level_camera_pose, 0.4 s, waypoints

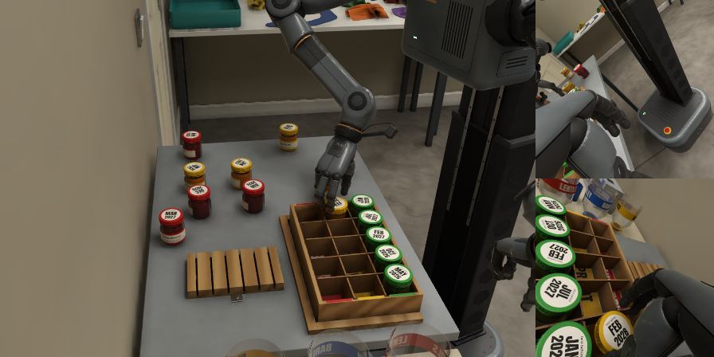R 161 695 1025, 0 100 1, -61 1 -79, 59, tips 17 9 124, 27 84 125, 6 84 125, -13 40 67. L 443 665 698, 0 100 0, 13 0 -99, 60, tips 16 -8 124, 27 -85 125, 6 -85 125, -13 -40 67. Camera 793, 0 53 85, 100 0 0
R540674506500600501439501421059t500500500i500500500m500500500r500500500 L611666424500600500513500401060t500500500i500500500m500500500r500500500

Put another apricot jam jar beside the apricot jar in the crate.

R528668518500600501443501418063t500498500i500503500m500502500
